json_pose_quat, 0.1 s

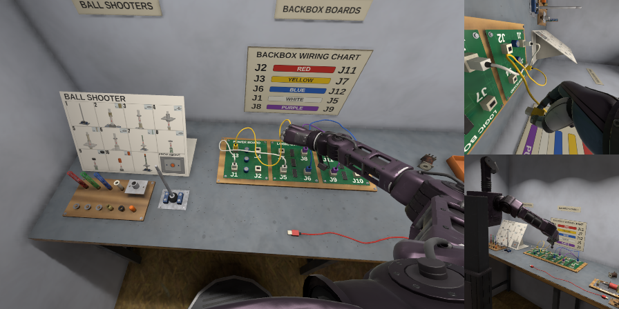R 579 -310 953, 78 -13 -61, 25 96 12, 4, tips 15 29 104, 14 52 105, 6 38 52, -9 36 47, -19 36 43. Base. Camera 123 -18 1526, 58 -11 -81, -19 -98 0
{"arm": {"position": [0.579, -0.310, 0.953], "rotation": [0.444, 0.141, 0.885, -0.005], "gripper": 0.004, "thumb": [0.015, 0.029, 0.104], "index": [0.014, 0.052, 0.105], "middle": [0.006, 0.038, 0.052], "ring": [-0.009, 0.036, 0.047], "little": [-0.019, 0.036, 0.043]}, "base": [0.000, 0.000, 0.000]}

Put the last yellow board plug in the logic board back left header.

{"arm": {"position": [0.580, -0.311, 0.925], "rotation": [0.459, 0.144, 0.877, -0.007], "gripper": 0.000, "thumb": [0.016, 0.051, 0.095], "index": [0.017, 0.031, 0.096], "little": [-0.018, 0.036, 0.043]}}
